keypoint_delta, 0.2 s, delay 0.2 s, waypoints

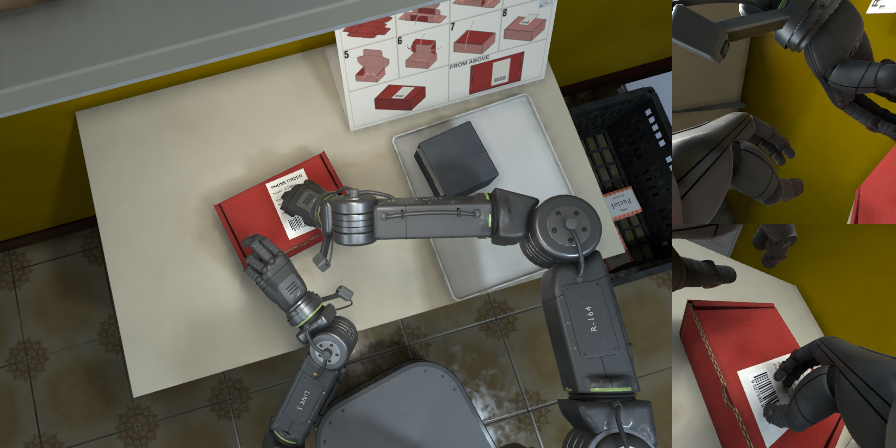R -60 963 218, -1 100 0, -82 0 57, 26, tips 13 20 104, 20 58 106, 5 59 105, -8 34 56, -18 33 50. L -136 893 146, -71 44 55, 16 86 -48, 22, tips 12 -22 105, 20 -56 105, 5 -57 105, -8 -34 55, -18 -33 50. Base. Camera 1052, 0 98 21, 100 0 0

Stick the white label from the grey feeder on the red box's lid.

R500505499504501497498501502t500500500i500500500m500500500r500499500l500500499 L501500500500503497499495501t500501500i500500500m501500500r500500500l500500500 B500500500
